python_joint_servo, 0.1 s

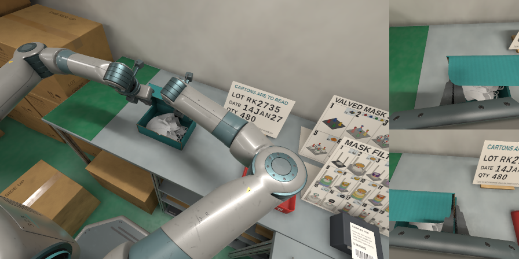R joints 102 34 -97 110 71 -78 79, 685 -129 154, 48 3 -87, 0 -100 -4, 5. L joints 92 24 -84 110 65 -98 95, 655 68 148, 48 7 -88, 20 -98 3, 2. Torso joints 657. Base. Camera 213 -359 750, 55 23 -80, 47 -88 7
right.servo_j([1.784, 0.597, -1.692, 1.915, 1.245, -1.355, 1.387])
right.gripper.move(0.005)
left.servo_j([1.603, 0.413, -1.459, 1.919, 1.130, -1.709, 1.661])
left.gripper.move(0.002)
torso.move(0.657)
base.move(0.000, 0.000, 0.000)

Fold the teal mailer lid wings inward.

right.servo_j([1.745, 0.617, -1.760, 2.120, 0.914, -1.391, 1.666])
right.gripper.move(0.000)
left.servo_j([1.563, 0.414, -1.560, 2.117, 0.859, -1.744, 1.833])
left.gripper.move(0.000)
